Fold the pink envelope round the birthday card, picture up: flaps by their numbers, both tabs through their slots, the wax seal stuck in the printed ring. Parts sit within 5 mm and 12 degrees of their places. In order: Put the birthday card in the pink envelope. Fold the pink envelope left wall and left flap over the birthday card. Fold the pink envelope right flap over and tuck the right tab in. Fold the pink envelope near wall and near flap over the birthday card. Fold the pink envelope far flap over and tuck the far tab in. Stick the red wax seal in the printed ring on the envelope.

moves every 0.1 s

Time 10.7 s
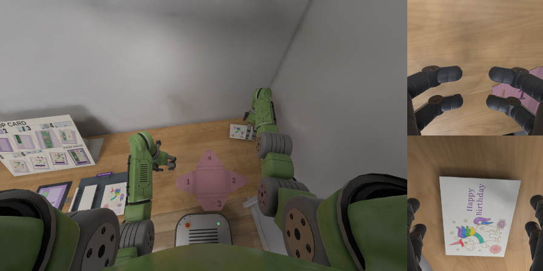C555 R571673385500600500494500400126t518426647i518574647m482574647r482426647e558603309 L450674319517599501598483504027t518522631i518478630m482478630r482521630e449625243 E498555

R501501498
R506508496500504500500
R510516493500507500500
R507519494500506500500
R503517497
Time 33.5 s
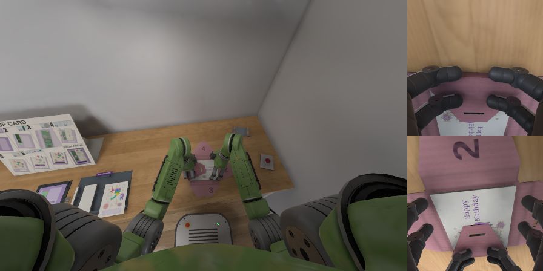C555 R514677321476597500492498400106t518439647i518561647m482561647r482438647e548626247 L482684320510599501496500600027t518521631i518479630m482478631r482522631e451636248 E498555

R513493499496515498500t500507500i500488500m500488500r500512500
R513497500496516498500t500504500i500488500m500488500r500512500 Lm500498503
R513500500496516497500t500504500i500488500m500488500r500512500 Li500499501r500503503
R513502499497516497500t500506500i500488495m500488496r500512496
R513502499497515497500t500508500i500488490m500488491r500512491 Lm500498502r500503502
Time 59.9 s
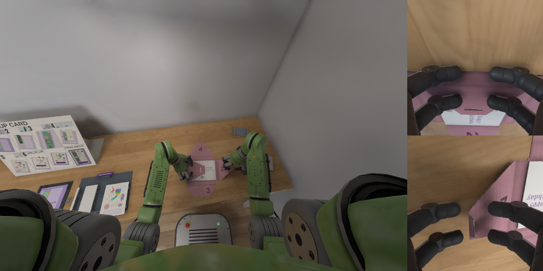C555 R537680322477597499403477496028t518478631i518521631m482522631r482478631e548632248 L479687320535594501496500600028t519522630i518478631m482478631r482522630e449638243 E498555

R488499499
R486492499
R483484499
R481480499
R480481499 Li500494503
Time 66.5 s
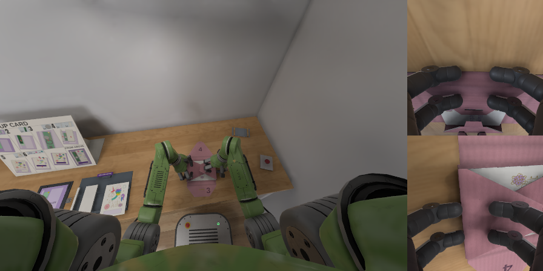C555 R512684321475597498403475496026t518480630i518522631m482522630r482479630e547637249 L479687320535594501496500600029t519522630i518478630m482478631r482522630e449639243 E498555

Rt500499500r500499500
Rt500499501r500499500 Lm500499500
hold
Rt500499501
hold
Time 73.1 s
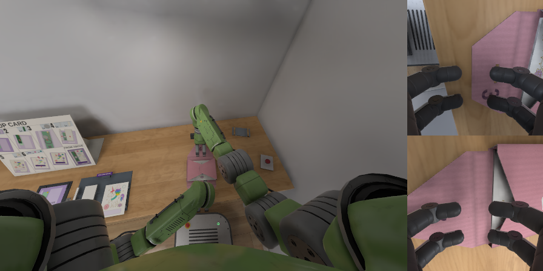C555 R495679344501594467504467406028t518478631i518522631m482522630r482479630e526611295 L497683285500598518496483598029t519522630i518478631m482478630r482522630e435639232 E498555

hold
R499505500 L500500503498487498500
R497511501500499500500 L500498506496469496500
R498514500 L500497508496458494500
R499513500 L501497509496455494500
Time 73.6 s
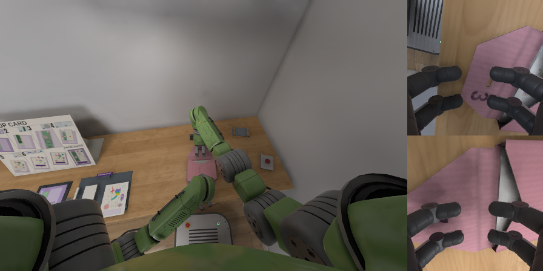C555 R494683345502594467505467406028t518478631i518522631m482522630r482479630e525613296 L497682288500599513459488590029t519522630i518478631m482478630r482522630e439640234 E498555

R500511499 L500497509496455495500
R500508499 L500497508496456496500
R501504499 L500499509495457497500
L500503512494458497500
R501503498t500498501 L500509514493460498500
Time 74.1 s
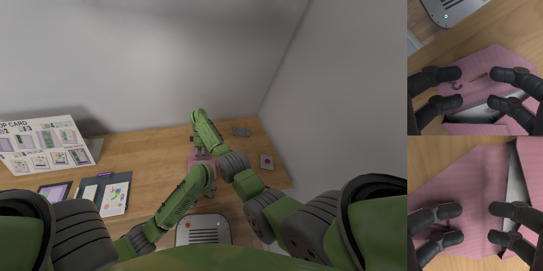C555 R494686345502595468505468405027t518480630i518522631m482522630r482479630e525614296 L497682293500600504405499532029t519522630i518478631m482478630r482522630e446643238 E498555

L500513517493463500500
R501503498t500497501 L500513514495475501500
L500509508498490500500
Rt500496502 L499504504
Rt500495502r500499500 L498501502
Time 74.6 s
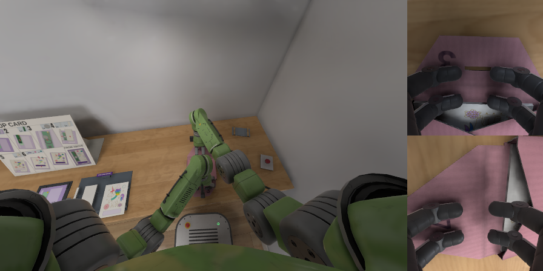C555 R494686345502595469505469405026t518480629i518522631m482522630r482479630e525615296 L497688299501600496400500495029t519522630i518478631m482478630r482522630e450644243 E498555

L498500502
Rt500495502 L498500502
L498500502
Rt500495503
Lm500499500
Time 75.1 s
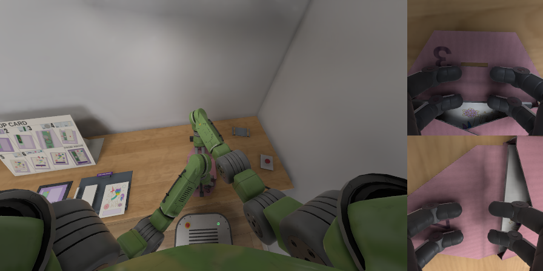C555 R494686345502595469505469405028t518479630i518522631m482522630r482478631e525615296 L496688300501600497400500495029t519522630i518478631m482478630r482522630e450644243 E498555

hold
Rt500495502
L501496496500502500500
R501504499t500494502 L502491492501506500500
L502490489503517500500
L501492488505529500500
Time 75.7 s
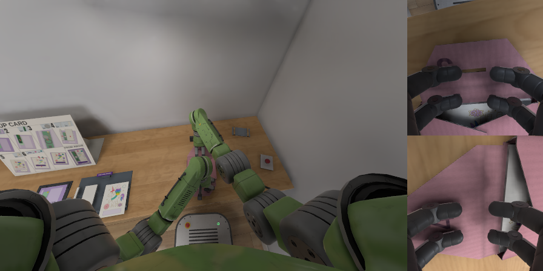C555 R494686346502595469505469405027t518479630i518522631m482522630r482478631e524615296 L496685297500600500401500513029t519522630i518478631m482478631r482522630e449643242 E498555

Rt500493503 L501494488506537501500
R501504499 L501496489506540502500
L501497489505540502500
L500499489504541503500
Rt500493503 L501501489504541504500
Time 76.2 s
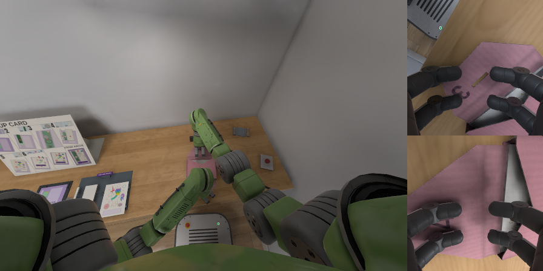C555 R494686346502595469504469405028t518479630i518522631m482522630r482478631e524615297 L496683291500600510437492577029t519522630i518478631m482478631r482522630e442642236 E498555

L501503489505540505500
L501502489505540505500
Rt500492503 L501502490504540506500
L501504494502528504500
L500507501501512502500
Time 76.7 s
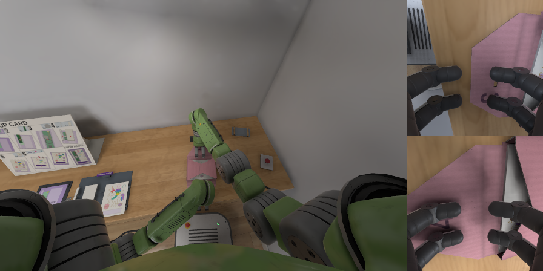C555 R494686346502595469504469405028t518478631i518522631m482522630r482478631e525615297 L497685287500599517495483598029t519522630i518478631m482478631r482522630e436640234 E498555

L500509505
L500509505
L500506504
L500503505
L500502506
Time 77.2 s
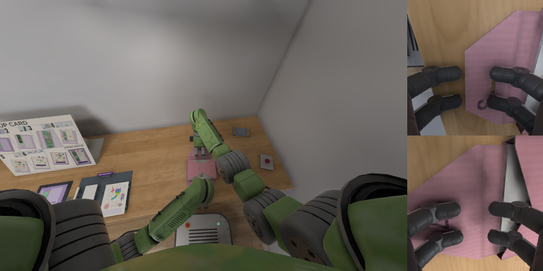C555 R494686346502595469504469405029t518478631i518522631m482522630r482478631e525615297 L497688290499599517495483598028t519522630i518478630m482478630r482522630e437641234 E498555

L500501507
L500498506m500500501
L500493503
L500487502501500500500
L500483504502500500500m500501500
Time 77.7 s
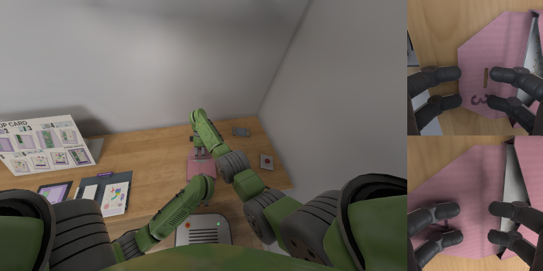C555 R494686346502595469505469405029t518477631i518522631m482522630r482478631e525615296 L497684292500598518495482598029t519522630i518478631m482478631r482522630e438641234 E498555

Rt500494502 L500481507502500500500
Rt500495502 L500481510502500500500
L499482512
L499485515501500501500
L500488516502500501500
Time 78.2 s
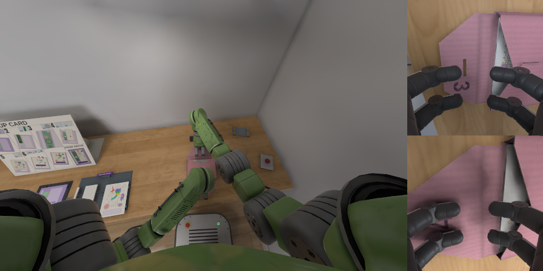C555 R494686346502595469505469405029t518477631i518522631m482522630r482478631e525615296 L496675298499598521496479598029t519523630i518478631m482478631r482522630e442639236 E498555

L500490516502500500500
Rt500496502 L500491509
L500490500
L501496487
L501507476499500500500
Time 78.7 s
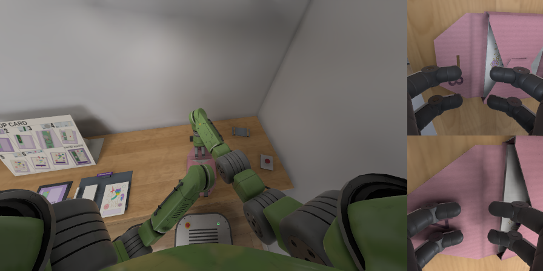C555 R494686346502595469505469405029t518478631i518522631m482522630r482478631e524615296 L496671297500598522495478597029t519523630i518478631m482478631r482522630e443638237 E498555

L501510479498500500500
hold
hold
hold
L500500500
hold
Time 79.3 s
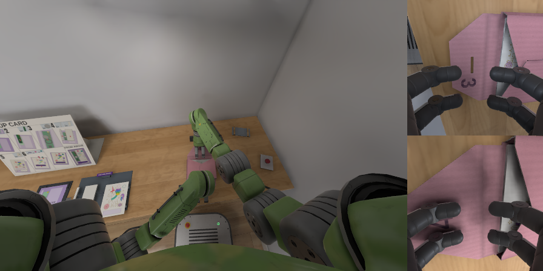C555 R494686346502595469505469405029t518478631i518522631m482522630r482478631e524615296 L496673294500598520495480598029t519523630i518478631m482478631r482522630e441638235 E498555

R501505498500500501500 L500510496
R501506499503500501500 L501523492498500500500
R501506499505499501500 L501530489
R501506500505499501500 L501530489498500500500
R501505500503500500500 L501522494
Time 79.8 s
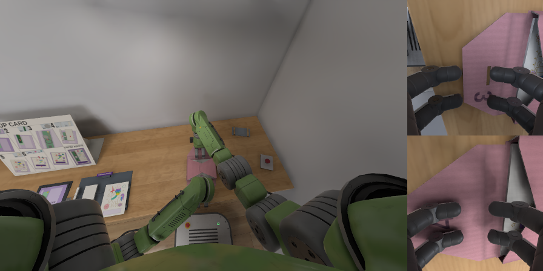C555 R494687346501597477505477403028t518478630i518522631m482522630r482478630e526618292 L497685290499598518495482598029t519523630i518478631m482478631r482522630e437641234 E498555

R501504499500500500500 L500510502
L500502507
L500499507
L500491506
Rr500499501 L500481506501500500500
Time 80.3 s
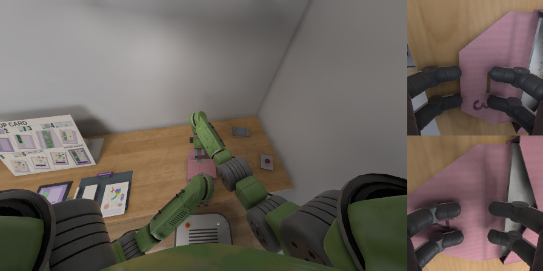C555 R494687347501598479505479402029t518478630i518522631m482522630r482478630e526618291 L497686292500599517495483598029t519523630i518477631m482478631r482522630e439641234 E498555

Rt499496503 L500477508502500500500
L500478510502500500500m500501499
Rr500500501 L500481513502500500500i500502499m500502499
Rt500497503 L499484516502500501500i500503499
L499487518502500501500
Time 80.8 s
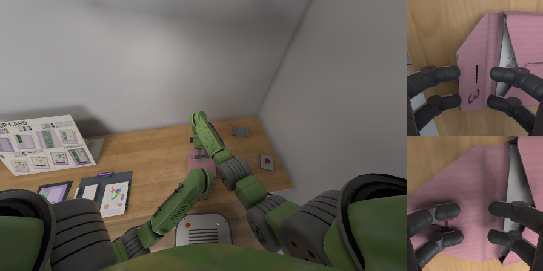C555 R494687347501598479505479402029t518477631i518522631m482522630r482478631e526618291 L496675297500598520496480598030t519523630i518476631m482477631r482522630e442639236 E498555

L499490518502500500500m500503499
Rt500498503 L500491511502500500500
L500491500i500503500
L501497486500500500500i500502500
L501506476498500500500
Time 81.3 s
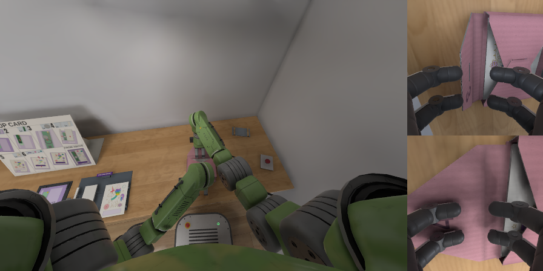C555 R494687347501598479505479402028t518478631i518522631m482522630r482479631e526618291 L496671299500598522495478597028t519523630i518479630m482479630r482522630e444638237 E498555

Rt501497503r500498501 L501509479m500499500
L501505490i500500501
Li500499500
hold
Li500499500
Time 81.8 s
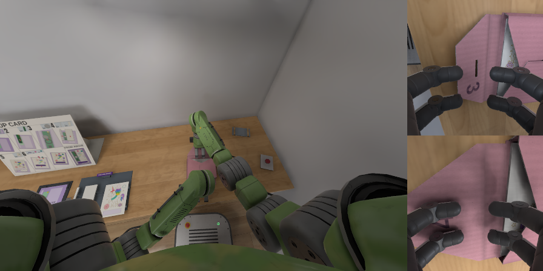C555 R494687347501598479505479402028t519478631i518522631m482522630r482478631e526618291 L496673294499598520495480598028t519522630i518479630m482478630r482522630e441639235 E498555

Li500499500
Rt500497502
Rr500498500
hold
Rt499498502
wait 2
L501501493500486497500t500504500i500496500m500496500r500504500
L501503486499471494500t500510501i500490500m500490500r500510500
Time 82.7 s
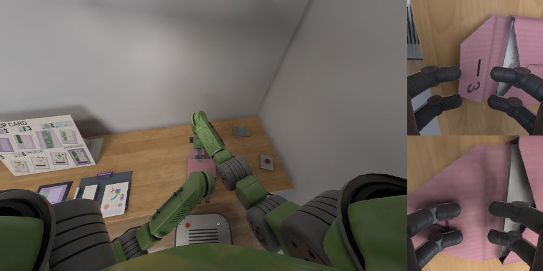C555 R494687347501598479505479402028t518478631i518522631m482522630r482478630e526618291 L497674292500598520481480596033t519525630i518476631m482476630r482524630e441639235 E498555

Rr500499501 L501505484498465493500t500512505i500485507m500485507r500514507
L501504484498466494500t500511508i500488508m500488508r500512508
Rt500498503 L501504484499466494500
L501505484499465494500
Rr500500501 L501505485498465494500i500499501
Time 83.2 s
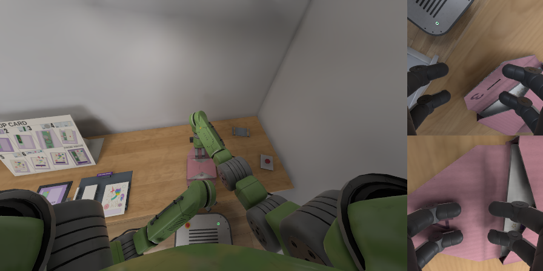C555 R494687347501598479505479402028t518478631i518522631m482522630r482478631e526618291 L497676284499598517425488565059t519538639i518462638m482462638r482538638e437641234 E498555

Rt501497502 L501505486498466494500
L501507490498466494500
L501510495498465494500
L500513499498465495500
L500513502499468496500
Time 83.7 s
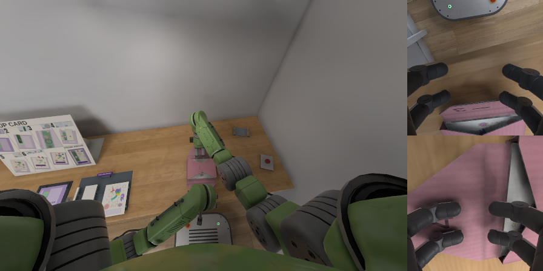C555 R494687347501598479505479402028t519478631i518522631m482522630r482478631e526618291 L497681281499599514400498507060t519538639i518462639m482462638r482538638e436644234 E498555

L501510506499480497500
L500506509500492499500
Rt500498502 L499502511
L500497512
Rt499498502 L500492514504501500500
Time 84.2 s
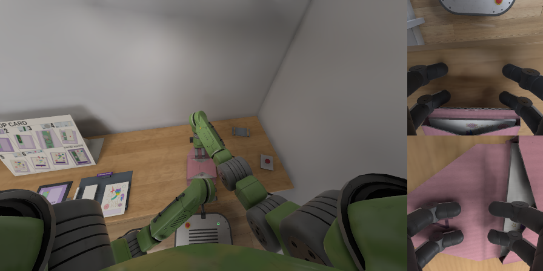C555 R494687347501598479505479402028t519478631i518522631m482522630r482478631e526618291 L497683287499599514400500495060t519538639i518462639m482462638r482538638e439645234 E498555

L500490516507500500500
L499493518506500500500r500500501
L499498519502500500500
L500506515495500500500
L500512510489500500500m500500501
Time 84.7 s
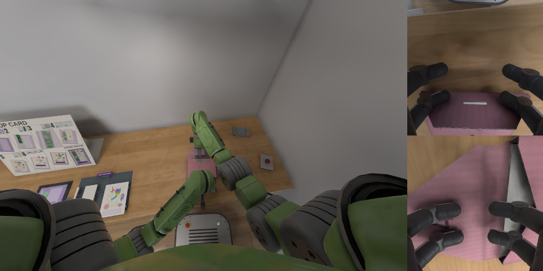C555 R494687347501598479505479402028t518478631i518522631m482522630r482478631e526618291 L497683295499599515400500495060t519538639i518462639m482462638r482538639e443645236 E498555

Rr500499500 L500513506486500500500r500499500
Rt500498502 L500511503487500499500
L500506503492500499500
Rr500498501 L500502504
Rt501498502 L500500504502500500500
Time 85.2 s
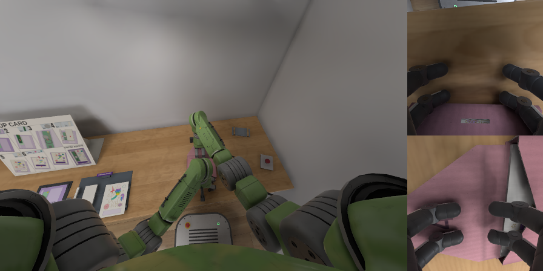C555 R494687347501598479505479402029t518478631i518522631m482522630r482478630e526618291 L497686297501600500400501495060t519538639i518462639m482462639r482538639e448645241 E498555

L500500503505500501500
L500500501508500501500
L500499501510500500500
L500499502510500500500
Rr500499501 L500499503510500501500m500500499
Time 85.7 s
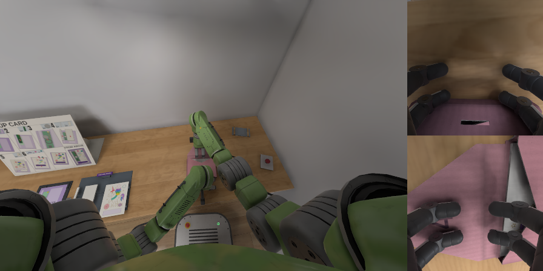C555 R494687347501598479505479402029t519478631i518522631m482522630r482478631e526618291 L496685299500599515400500495060t519537638i518462639m482462639r482538639e445646238 E498555

L500499503509500501500
Rt500498502 L500499504508500500500
L500499504507500500500t499501500
Rt499498502 L500498504508500500500
L500496506512500501500r500500499
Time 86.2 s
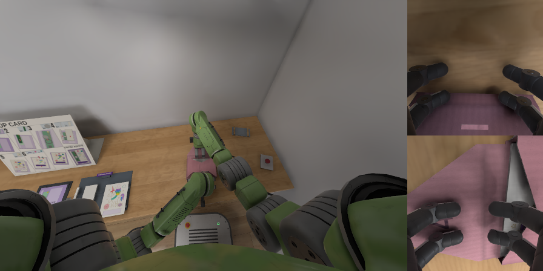C555 R494687347501598479505479402029t518478631i518522631m482522630r482478631e526618291 L496684301499596529400500495061t518538639i518462639m482462638r482538639e441646235 E498555

L500494508514500501500
L500494513513500500500t501500500m500500501
Rt500499502 L500496516509500500500
L500498516
L500499513499500500500r500501501
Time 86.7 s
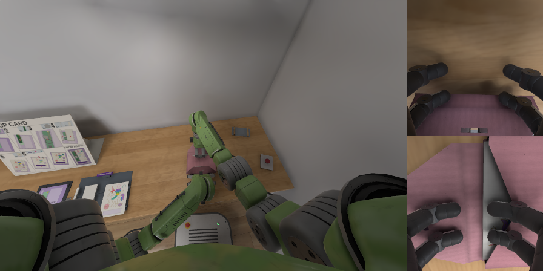C555 R494687347501598478505478403027t518478631i518521630m482522630r482477631e526618292 L496682308498590543400500495061t519538639i518462639m482462638r482537638e439646234 E498555

L500500509494500499500
L500500506490500499500
Rr500500501 L500500504487500499500r500501501
Rt501499501i500503502m500501501r500501500 L500501504486500500500
Ri500503502 L501501504491499500500
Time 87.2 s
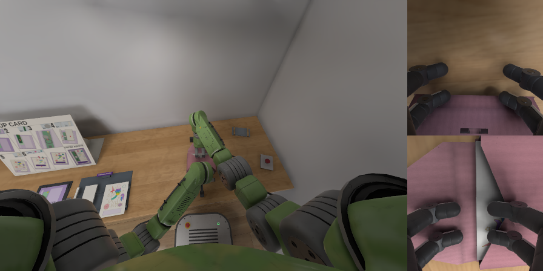C555 R494687347501598478505478402027t519477631i518521630m482521630r482478631e526618292 L496683309499597524400500496061t519538639i518462639m482462639r482538639e447646240 E498555

Lr500501501
Ri500503502
Ri500504502m500502501
Rt500500501 L500499501
L500500500498500500500
Rm500503501 L500502499495500499500
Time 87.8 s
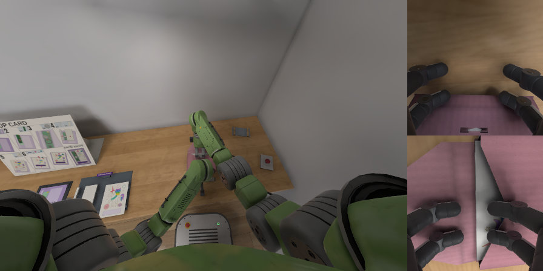C555 R494687347501598478505478403028t519478631i518521631m482521630r482478631e526618292 L496684309499598520400500496061t519538639i518462639m482462639r482538639e448646241 E498555

Ri500504501 L500504499491500499500
Rt499499501i500504501r500499500 L500504499488500500500r500502500
Rm500502501 L500503499488500500500
Ri500499499 L501502497490500499500
Ri500498499m500502501 L501500495
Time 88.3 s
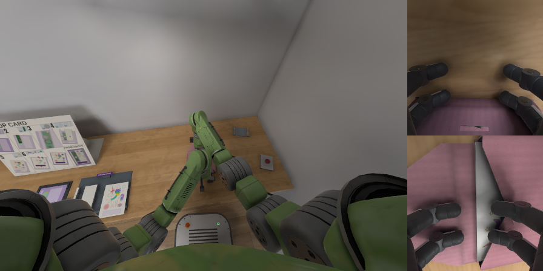C555 R494687347501598479505478402030t518478630i518524631m482522631r482479630e526618291 L496686307500600502400500495061t519538639i518462639m482462639r482539639e452645246 E498555

L500499492
Rt500499502i500498500 L500499491
L501499491502500500500r500500499
Ri500499500 L501498493503500500500r500499500
Rr500498501 L500497495504499500500r500499500
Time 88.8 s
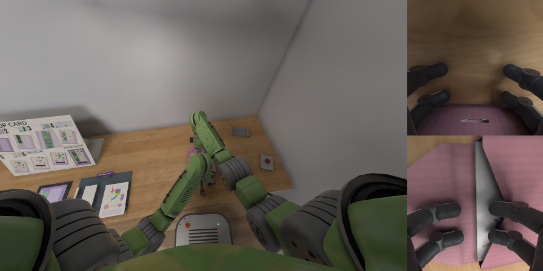C555 R494687347501598479505479402028t518478630i518522631m482522631r482479630e526618291 L496685304500600505400501495061t519538639i518462639m482462639r482539639e450646244 E498555

hold
Rt501499502 L500499498
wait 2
Rm500501500
Rt500498502
L501497499503500500500
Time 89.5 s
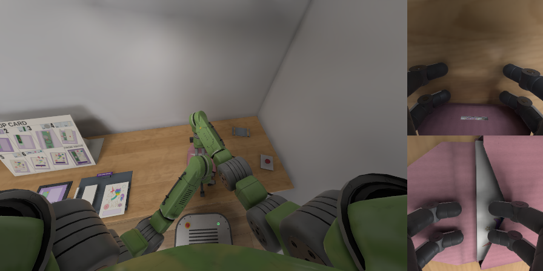C555 R494687347501598479505479402028t519479630i518522631m482522631r482478630e526618291 L496685303500600506400501495061t519538639i518462639m482462639r482538639e450646242 E498555

L501491498507501501500
L501486497511501501500
L501482497512500501500
L500484503511500500500
Rt499498502 L499488513509500500500
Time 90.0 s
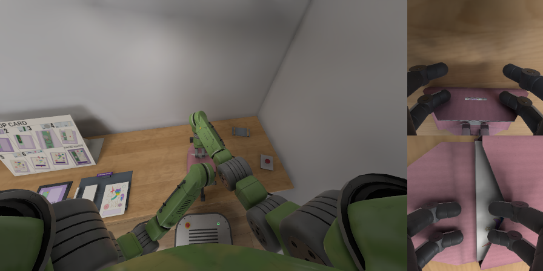C555 R494687347501598479505479402028t519478631i518522631m482522630r482478630e526618291 L496678304499597524400501496061t519538639i518462639m482462639r482538639e446646239 E498555

Rr500499502 L499494520507500501500
L500498521505500501500
L500502519505500500500
L499506516505500500500
L499509512505500500500
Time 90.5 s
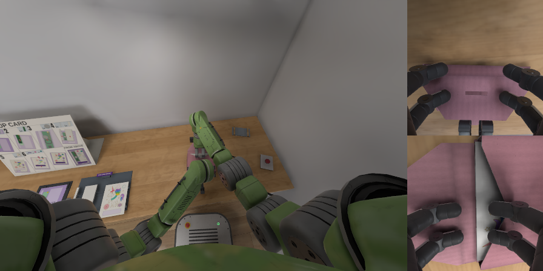C555 R494687347501598479505479402028t518478631i518522631m482522631r482478631e526618291 L496677314499594533400500496061t519538639i518462639m482462639r482538639e448646241 E498555

Rt500497502 L499509509505500500500
Rm500499500 L500509505506500500500r500499500
L500510501508500500500
Rt501497502 L500508499504500500500
L500506500494500500500m500500499
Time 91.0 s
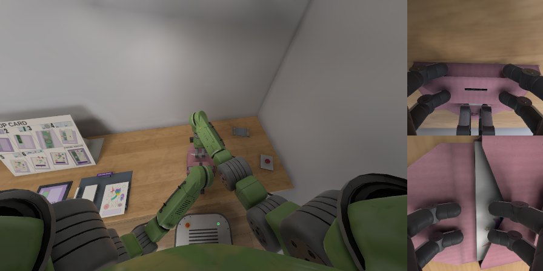C555 R494687347501598479505479402028t518478631i518522631m482522631r482478631e526618291 L496682317498590543400500495061t519538639i518462639m482462639r482538639e445647238 E498555

L500503501488500500500
Rt500498502 L500502501489500499500
Rm500501500r500498501 L501501501493500499500r500501500
Lm500500501
hold
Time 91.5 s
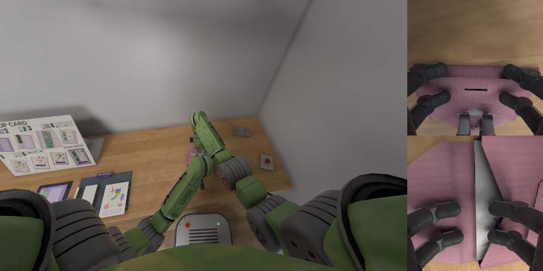C555 R493687347501598479505479402028t519478631i518522631m482522631r482478631e526618291 L496683318499596529400500495061t519538639i518462639m482462638r482538638e450647243 E498555

L500502499r500500501
L500502499499500500500m500499501
Lr500500502
hold
R501504498 L500502499501500500500
R501503499 L500502499502501500500
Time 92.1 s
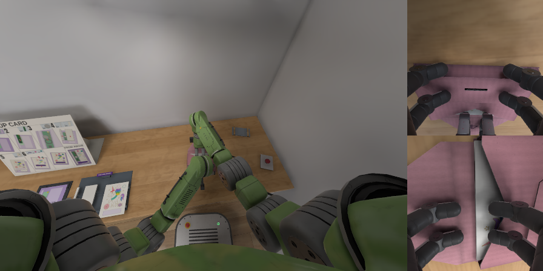C555 R493687347501598478505478402028t519478631i518522631m482522631r482478631e526618291 L496682318499595530400500495061t519538639i518462639m482462638r482538638e450647243 E498555

R501502497r500498501 L500502497502501500500m500499501
R502502494 L500502494r500501501
R502502489 L501502490
R502503484r500499500 L501502486m500499500
R502503481 L501502483
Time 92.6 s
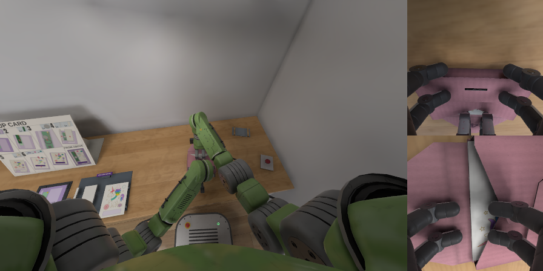C555 R494687343501598478505478403029t519477631i518522631m482522630r482477631e527619288 L496682314499595532400500496061t519538639i518462639m482462639r482538639e448647240 E498555

R502503480t499500501 L501502482
R502503481m500500501r500501500 L500502483m500499500
R501503484i500502501 L500502485
R501503487t500499500 L500502489r500502501
R501503490t500499500i500503501 L501502492
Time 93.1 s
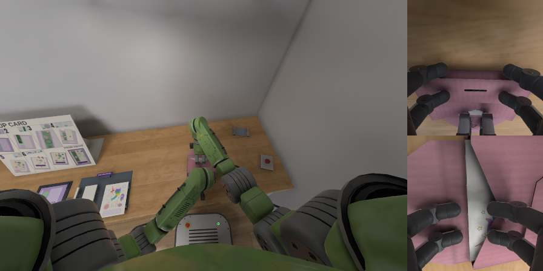C555 R494687336501598478505478403027t518477631i518520630m482522630r482477631e529622282 L496682307499595532400500496061t519538639i518462639m482461639r482538639e444646237 E498555

R501499495499499500500 L500502494
R501491500500498500500t501500500m500501501
R500487504501490502500i500504502e499489502 Le499501499
R500489506503478505500t500501500i500501501 Lm500501500
R501494506504468507500i500499500
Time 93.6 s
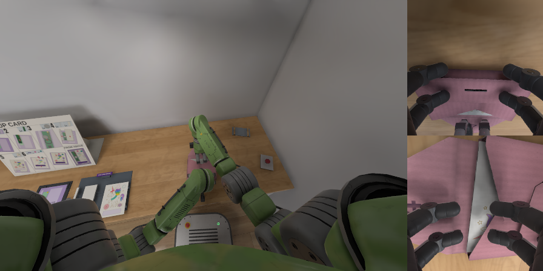C555 R494683337501598480522480405031t519477631i518524631m482522631r482478631e529619281 L496682306499595532400500496061t519538639i518462639m482461639r482538639e443646236 E498555

R501497505505462507500
R501499505506458507500t500500499 L500502498
R500499505506457506500
R501500505506457505500
R501501506507457504500
